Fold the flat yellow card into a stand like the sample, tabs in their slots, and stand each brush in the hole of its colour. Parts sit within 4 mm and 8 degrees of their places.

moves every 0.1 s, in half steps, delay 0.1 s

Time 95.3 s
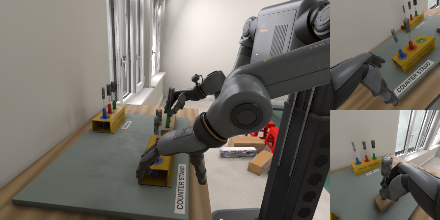C519 R507568450445581478453492588007t517533623i524556625m506558624r487541558e591555511 L507568346499599517595506470096t517513622i530390622m506394626r481385618e610483323

R499472477
R496472461500496500500
R494468450502492499500
R491472447502486499500e470490471
R491482450502478499500
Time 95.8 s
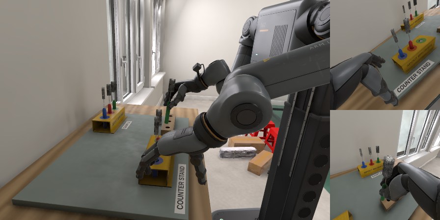C519 R506559443446581477450491586007t517533623i524556625m506558624r487542556e586554503 L507568346499599517595506470096t517513622i530390622m506394626r481385618e610483323

R489490454503470497500
R490496458505466496500
R490498458503464497500
R490500458503464497500e475492511
R490498458503466497500e462486517
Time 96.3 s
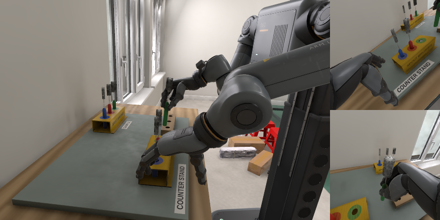C519 R503556429456583466429491569007t517533623i524556625m506558624r487542556e580552502 L507568346499599517595506470096t517513622i530390622m506394626r481385618e610483323

R490498458503466497500e450480519
R489502459503470497500e449478518
R490504464503478497500e451476511
R492506467500486497500e457474505
R495508473500492497500e463478500
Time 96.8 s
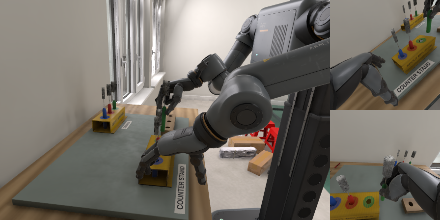C519 R501557418469586459412491546007t517533623i524556625m506558624r487542556e568547505 L507568346499599517595506470096t517513622i530390622m506394626r481385618e610483323

R497508481e478486496
R498504489500500500500
hold
hold
R500500500
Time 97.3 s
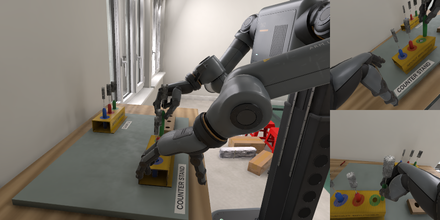C519 R500559413471586458410492543007t517533623i524556625m506558624r487542556e563544505 L507568346499599517595506470096t517513622i530390622m506394626r481385618e610483323

hold
hold
R499498493
R498498486499500498500
R496500477
R496500471499500496500
